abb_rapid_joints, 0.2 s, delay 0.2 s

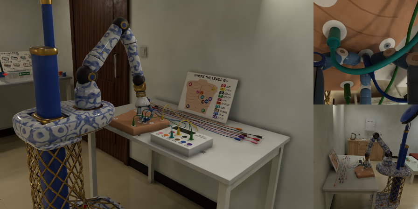R joints 1 34 -13 135 -36 13 122, 363 -132 57, -3 -25 -97, -14 -96 26, 19, tips 0 -18 133, 15 9 133, -16 9 133. Torso joints 590. Base. Camera -713 -1258 614, 69 66 -28, 70 -72 3
MoveAbsJ [0.5,34.5,-12.7,134.6,-36.1,13.1,122.4], vmax, fine, tool0;
g_MoveTo 19.5;
Set_thumb [0.0,-17.6,132.8];
Set_index [15.4,8.6,132.5];
Set_middle [-15.7,8.6,132.7];
Set_torso [590.0];
Set_base [0.0,0.0,0.0];

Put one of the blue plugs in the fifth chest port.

MoveAbsJ [34.3,32.9,12.1,132.7,-26.6,16.3,99.8], vmax, fine, tool0;
g_MoveTo 19.6;
Set_thumb [0.0,-17.9,132.7];
Set_index [15.3,8.7,132.4];
Set_middle [-15.2,8.2,132.6];
Set_base [0.0,0.1,0.0];
